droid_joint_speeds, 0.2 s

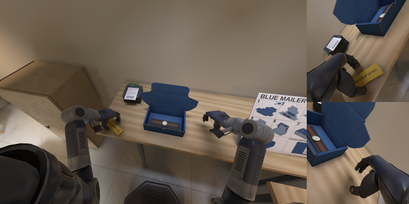R joints 34 11 -18 113 29 -85 -30, 468 -225 88, 13 5 -99, 91 38 14, 45, tips 15 17 125, 23 77 125, 6 77 125, -10 40 66, -22 39 60. L joints 67 12 -38 107 39 -93 -49, 413 304 39, 0 0 -100, -86 50 0, 58, tips 15 -10 124, 24 -83 126, 7 -83 125, -10 -40 66, -21 -39 60. Torso joints 592. Base. Camera 110 13 631, 65 11 -75, 16 -99 0

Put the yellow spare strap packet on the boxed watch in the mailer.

[0.00, 0.00, 0.00, 0.00, 0.00, 0.00, 0.00, 0.53, 0.000, 0.000, 0.000, 0.000, 0.000, 0.000, 0.000, 0.000, 0.000, 0.000, 0.000, 0.000, 0.000, 0.000, 0.000, 0.02, -0.13, 0.01, -0.14, -0.08, 0.18, -0.17, 0.43, 0.000, -0.005, 0.000, 0.000, 0.006, -0.003, 0.000, 0.000, 0.000, 0.000, 0.000, 0.000, 0.000, 0.000, 0.000, 0.000, 0.000, 0.000, 0.00]
